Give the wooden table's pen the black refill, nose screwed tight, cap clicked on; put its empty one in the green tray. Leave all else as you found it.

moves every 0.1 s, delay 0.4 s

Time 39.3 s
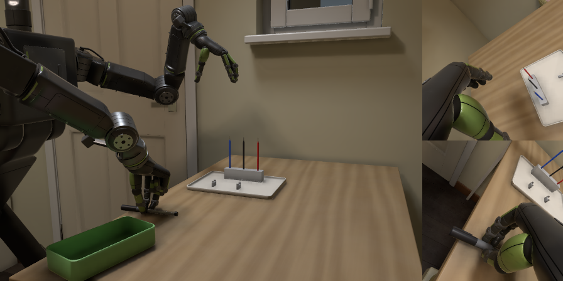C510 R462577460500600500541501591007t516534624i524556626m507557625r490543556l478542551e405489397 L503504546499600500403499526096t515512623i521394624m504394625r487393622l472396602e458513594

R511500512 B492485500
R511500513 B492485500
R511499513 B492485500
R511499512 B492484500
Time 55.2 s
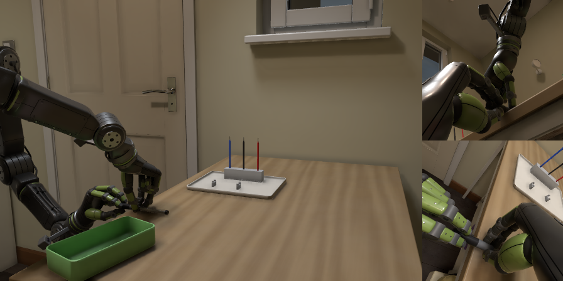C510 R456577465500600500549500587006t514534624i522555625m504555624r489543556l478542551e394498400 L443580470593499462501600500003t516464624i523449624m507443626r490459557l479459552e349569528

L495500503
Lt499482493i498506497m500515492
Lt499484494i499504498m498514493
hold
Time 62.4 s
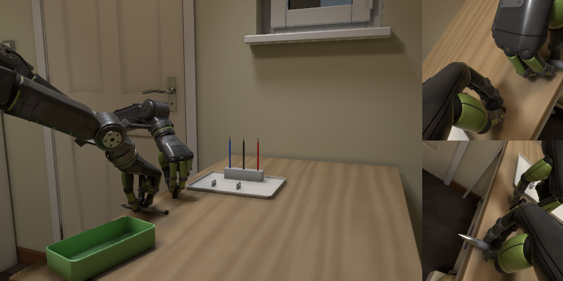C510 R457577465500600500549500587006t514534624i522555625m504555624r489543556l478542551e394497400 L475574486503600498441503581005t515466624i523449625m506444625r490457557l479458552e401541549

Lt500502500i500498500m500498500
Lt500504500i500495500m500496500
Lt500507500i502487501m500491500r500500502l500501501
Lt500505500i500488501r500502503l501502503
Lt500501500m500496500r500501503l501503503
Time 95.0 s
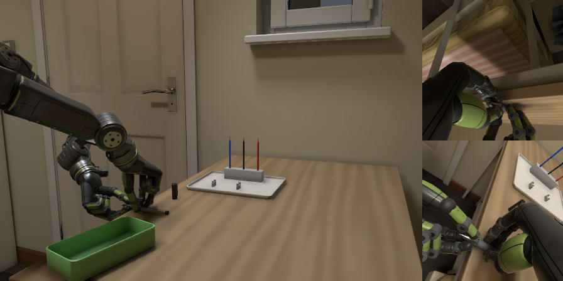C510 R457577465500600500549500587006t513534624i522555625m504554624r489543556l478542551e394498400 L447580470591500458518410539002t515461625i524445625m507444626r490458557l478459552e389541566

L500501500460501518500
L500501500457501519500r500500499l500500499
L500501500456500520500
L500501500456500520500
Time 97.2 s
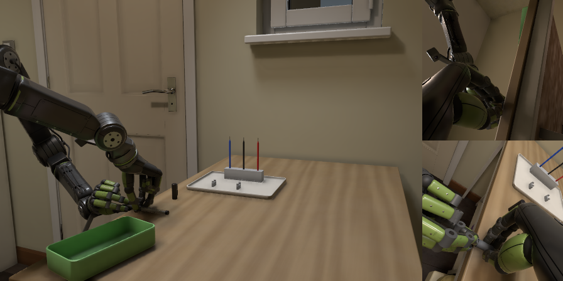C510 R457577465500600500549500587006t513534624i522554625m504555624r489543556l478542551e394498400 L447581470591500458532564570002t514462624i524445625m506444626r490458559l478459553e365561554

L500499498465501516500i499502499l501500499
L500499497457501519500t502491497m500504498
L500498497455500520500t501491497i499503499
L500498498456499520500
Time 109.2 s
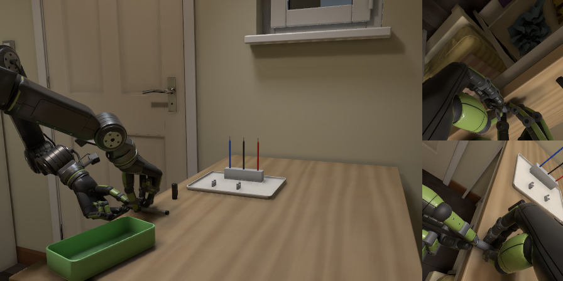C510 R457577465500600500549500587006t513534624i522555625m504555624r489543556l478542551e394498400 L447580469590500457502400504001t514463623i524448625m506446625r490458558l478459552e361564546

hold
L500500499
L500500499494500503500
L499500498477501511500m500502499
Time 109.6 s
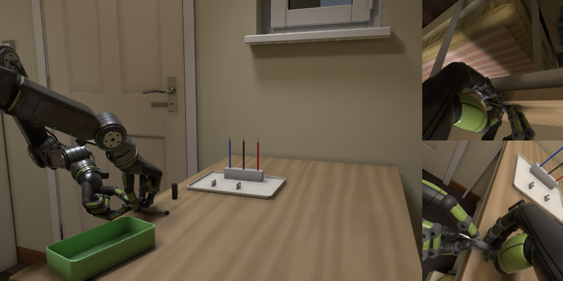C510 R457577465500600500549500587006t513534624i522555625m504555624r489543556l478542551e394498400 L447580469590500457521412544001t515463623i524447625m506446625r490458558l478459552e361561555

L499500498465501516500t501499500r500500501
L500499499468501514500t501498500l500500501
L500498498474501512500t501497499
L500498497476501511500i499503499
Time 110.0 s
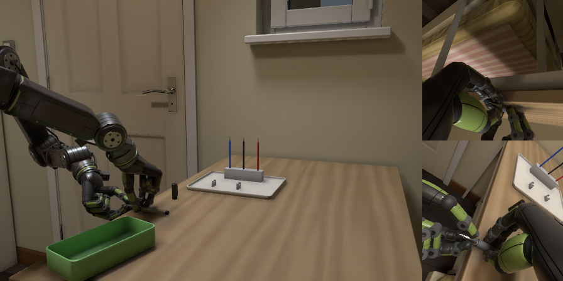C510 R457577465500600500549500587005t513534624i522554625m504555624r489543556l478542551e394498400 L447580469590500457525417551001t515463623i524447625m506447625r490458558l478459552e361561555

L500499498475500511500e546463518
L501499500473500512500t500496499r500500501l501501501e540470508
L499499499472501513500t501497500m501500501
L499499498468501515500
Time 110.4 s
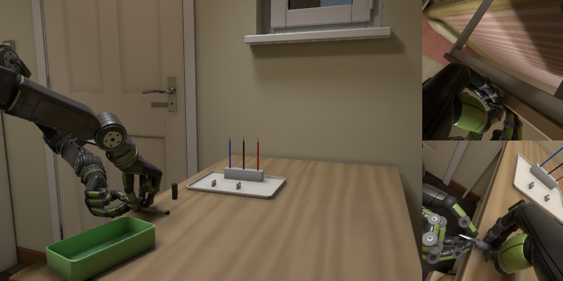C510 R457577465500600500549500587006t513534624i522554625m504555624r489543556l478542551e394498400 L446580469590500456540460582003t515465624i524447625m506448624r490458559l478459553e374549569

L499499497462501518500t502496499m500501500
L499499497458501520500
L499500497457501520500t502494498r500500499
L499500498468500515500t503493498l500499499
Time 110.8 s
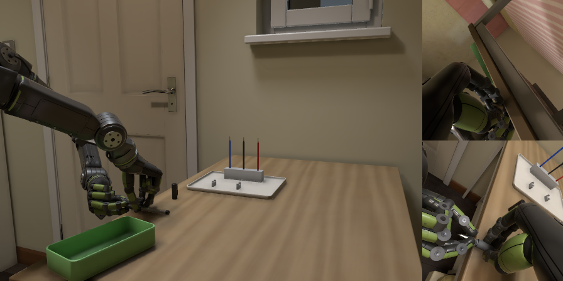C510 R457577465500600500549500587006t513534624i522554625m504555624r489543556l478542551e394498400 L447580470591500457543499591003t514465624i524447625m506448625r490458560l479460554e385541571

L499500498485500507500r500499498
Lm500501499l500499499
hold
hold
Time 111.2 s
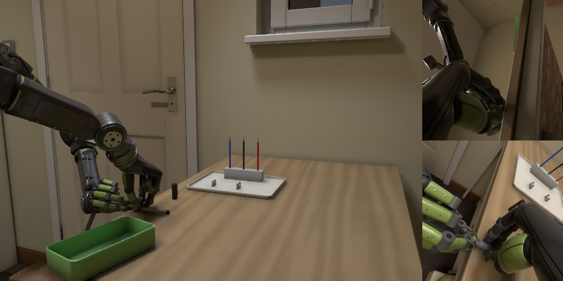C510 R457577465500600500549500587006t513534624i522554625m504555624r489543556l478542551e394498400 L447580470590500456534562571002t514466624i524448625m506448624r490458559l479460554e386547562

L499500497489499505500
L499500497471499514500
L499500498460500519500
L499500498458500521500e488520466
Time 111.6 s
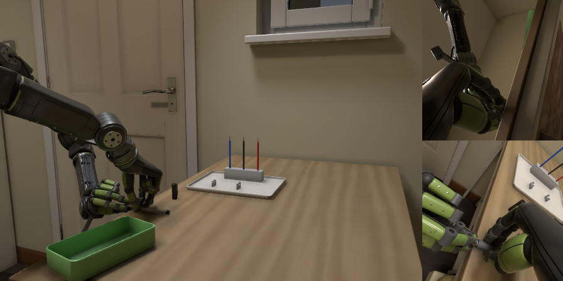C510 R457577465500600500549500587006t513534624i522554625m504555624r489543556l478542551e394498400 L447580470590500456532568566002t514465624i524448625m506449624r490457558l478459553e385549559

L500500498457500521500
L499501498457499521500
L499500498457499521500
L500500499457500521500e484512478
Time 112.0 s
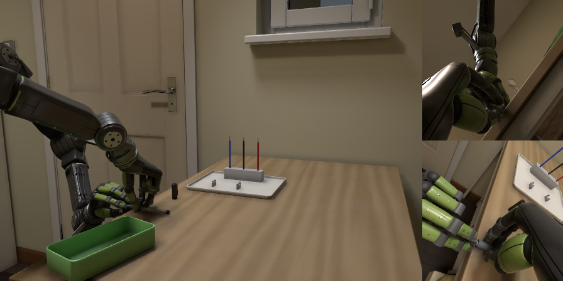C510 R457577465500600500549500587006t513534624i522554625m504555624r489543556l478542551e394498400 L447580470590499456515594529002t515465624i524448625m506448624r490457558l478459553e382555551

L500500499456500522500m500504498l501500499
L500500499457499522500e484508486
L500500499468499516500
L500500499486500507500
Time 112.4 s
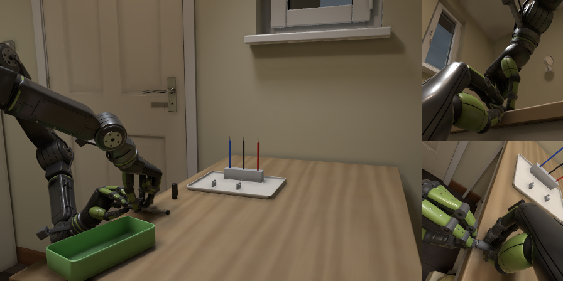C510 R457577465500600500549500587006t513534624i522554625m504555624r489543556l478542551e394498400 L447580470590499456484593466002t516465624i524449625m506447624r490457558l478459553e375562538

hold
L500500499500500501500
hold
L500500499488500506500t500494498i500501500
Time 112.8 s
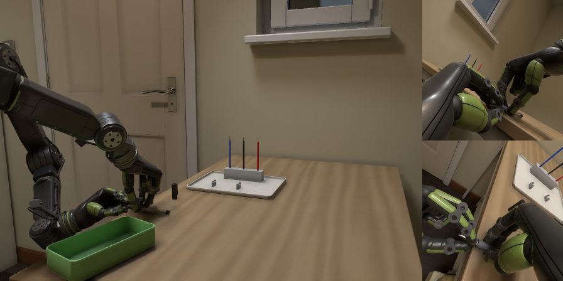C510 R457577465500600500549500587005t513534624i522554625m504555624r489543556l478542551e394498400 L447580470590499457465556425002t516465624i524449625m506447624r490458558l479459552e369565532

L500499499471500514500
L500499499460500519500e486504497
L500499499457500520500
L501498500457501520500
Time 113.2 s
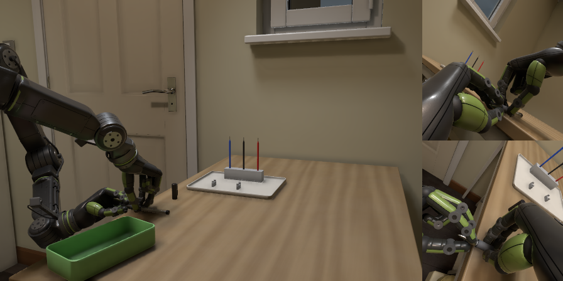C510 R457577465500600500549500587006t513534624i522554625m504555624r489543556l478542551e394498400 L447580470590500457464554424002t516464624i524449625m506447624r490458558l479459552e369565532

L501498500457501520500t500496499e486503504
L501498500457500520500
L501498500457500520500e489501507
L501498500457501520500
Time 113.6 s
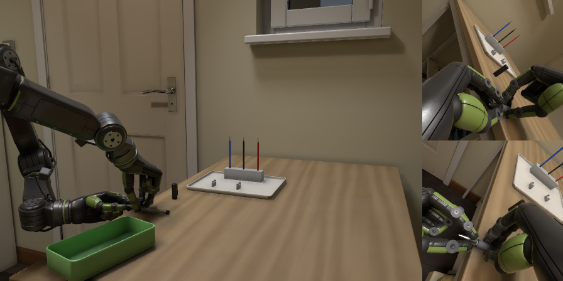C510 R457577465500600500549500587006t513534624i522554625m504555624r489543556l478542551e394498400 L447581470590500457457491410002t516464623i524448625m506446625r490458558l479459552e363567531

L501498501458501519500
L501497501469500514500
L501497500486500506500
hold
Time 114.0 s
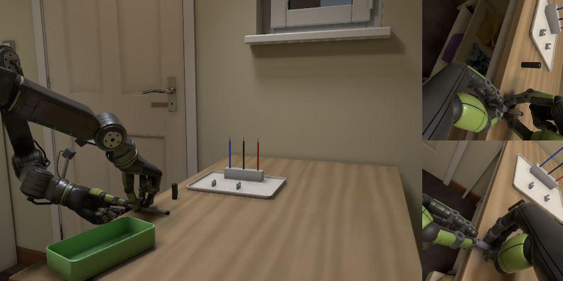C510 R457577465500600500549500587006t513534624i522554625m504555624r489543556l478542551e394498400 L447580469590500457474421445002t515464624i524448625m506446625r490458558l479459552e356568534

hold
Lt500499500i499501500m500505498
Li500501500m500501500
Lt500501500i500499500m500499500
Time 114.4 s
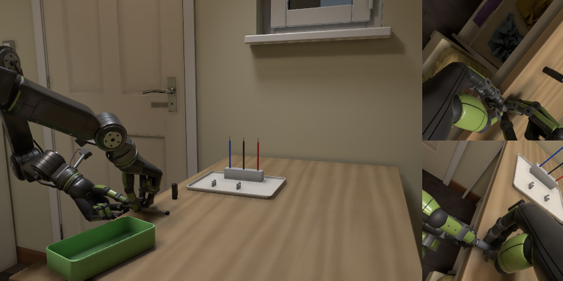C510 R457577465500600500549500587006t513534624i522555625m504555624r489543556l478542551e394498400 L446580469590500457486406470002t515463623i524448625m506444625r490458558l479459552e354568537

Lt500504500i500497500m500497500
Lt500506500i501491501m500495499
Lt500506501i500487500m500493499r500500502l500502502
Li499491499m500494499r500503504l501503503
Lt500503501i499496499r500503504l500502505
Lm500499500r500501503l500500504
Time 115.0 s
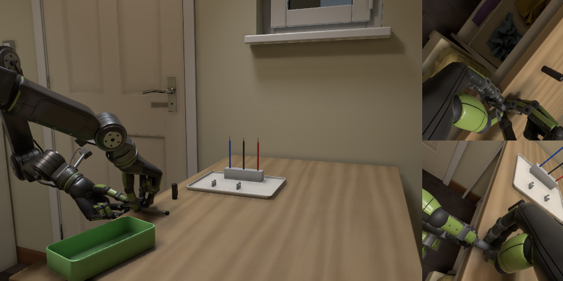C510 R457577465500600500549500587006t513534624i522555625m504555624r489543556l478542551e394498400 L447580469590500457485406469007t515465623i525445626m506440626r490457558l479459552e354568537

Li500501500m500501500r500500502
Lr500500502l500500502
Lr500500502
Lr500500502l500500502
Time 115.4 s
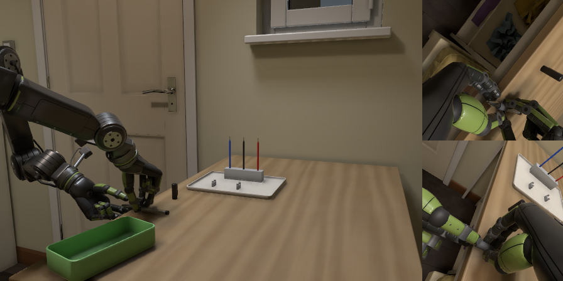C510 R457577465500600500549500587006t513534624i522555625m504555624r489543556l478542551e394498400 L447579469590500457485406469021t515470624i524435625m506434625r490460562l479461556e355568537

Lr500500502
Ll501500501
L500500500505500499500t500502500i500498500m500499501
L499501499521500491500e504500494
L497501497537500483500m500499500
L497500497544500479500
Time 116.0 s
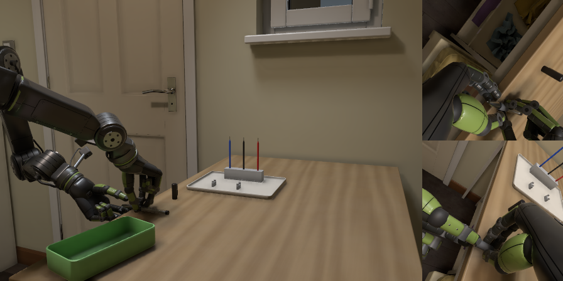C510 R457577465500600500549500587006t513534624i522555625m504555624r489543556l478542551e394498400 L447580469590500457485406469021t515471625i524436625m506435625r490460565l478461560e355568537

L498500499545499478500e512500492
L499500500545499479500
L499500500546500479500
L499500499545500479500e515497498
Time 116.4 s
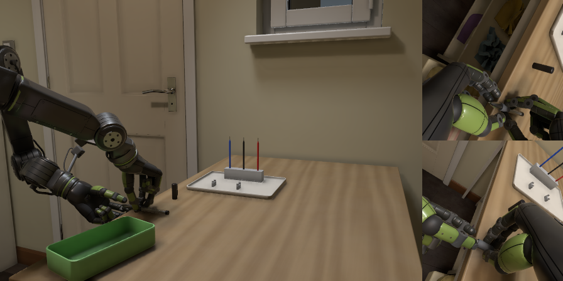C510 R457577465500600500549500587006t513534624i522555625m504555624r489543556l478542551e394498400 L446580469590501456470428437024t515473625i524434625m506434625r490460566l479461560e356568533

L499500500544500478500
L499500501545500478500
L499501500545500479500e518495507
L500500500544500479500
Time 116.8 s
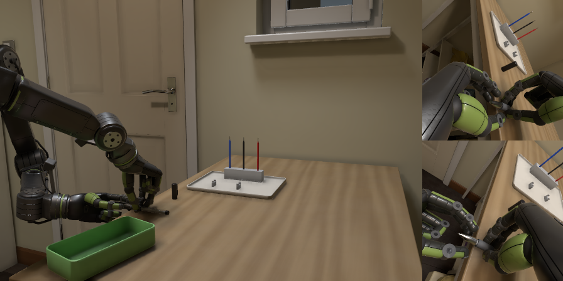C510 R457577465500600500549500587006t513534624i522555625m504555624r489543556l478542551e394498400 L445580469590501457457488410024t515473625i524434625m506434625r490460566l479461560e361568531

L500500501544500479500
L500501500545500479500
L501500500544500478500e519487522
L501500501544500478500
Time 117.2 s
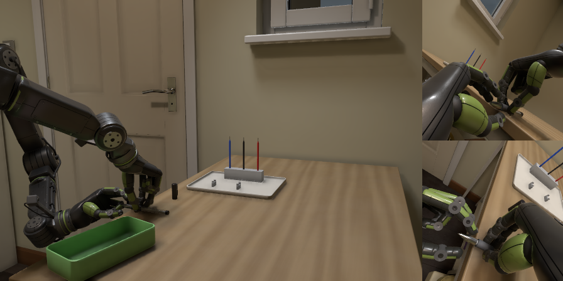C510 R457577465500600500549500587006t513534624i522555625m504555624r489543556l478542551e394498400 L445581469590501457465560428024t515473625i524434625m506434625r490460566l479461560e368566533

L501500501545500479500
L500500500545500479500e516479535
L500499500545500479500
L500499500545500479500
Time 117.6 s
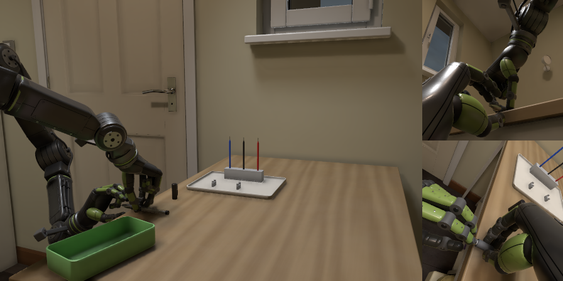C510 R457577465500600500549500587006t513534624i522555625m504555624r489543556l478542551e394498400 L445581470590500457493599485024t515473625i524434625m506434625r490460566l479461560e376562540

L500499500545501479500
L500499500545501479500e508472531
L501498500545500479500
L501498500545500479500
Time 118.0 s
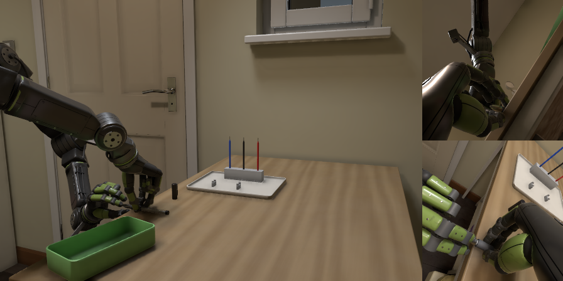C510 R457577465500600500549500587006t513534624i522555625m504555624r489543556l478542551e394498400 L445581470591500458524583551024t515473625i524434625m506434625r490460566l479461560e382553555

L500498500543500481500
L499498500535500484500
L498499499527500488500
L499499499524500489500e460532484
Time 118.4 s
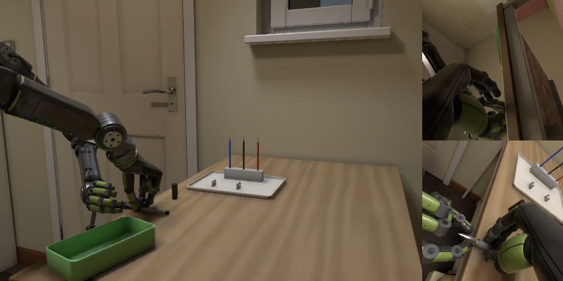C510 R457577465500600500549500587006t513534624i522555625m504555624r489543556l478542551e394497400 L446581470590499457542521588024t515473625i524434625m506434625r490460566l479461560e385543568

L500500501527500488500
L501501501536499484500
L502501501543498480500
L502500501545498479500e489520465
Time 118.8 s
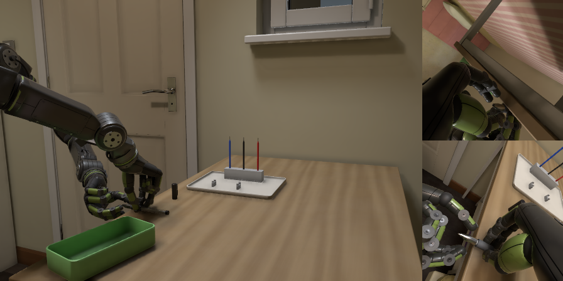C510 R457577465500600500549500587006t513534624i522555625m504555624r489543556l478542551e394498400 L445580470590499457540462583024t515473625i524434625m506434625r490460566l479461560e374547570

L502499500546498479500
L501499498546499479500e502512468
L501499497545499480500
L501499497545499480500
